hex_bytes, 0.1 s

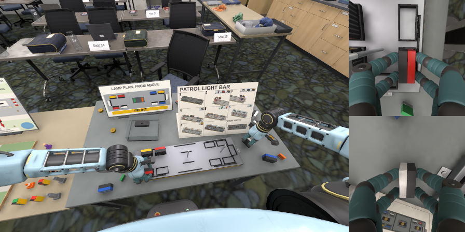R 411 647 323, 0 100 0, -85 0 -53, 20, tips 19 -17 130, 19 20 131, -19 18 131, -19 -18 131. L -132 634 158, 26 97 5, 16 1 -99, 22, tips 19 19 130, 19 -19 130, -19 -19 130, -19 19 130. Base. Camera 1535, 0 79 61, 100 0 0

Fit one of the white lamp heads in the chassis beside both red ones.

7E08AF72E8037FE8CCF3F8008008008008008008008008008008008008037FF7F5800800800BF880081D8008007DB8018007DD80180081E801800800800
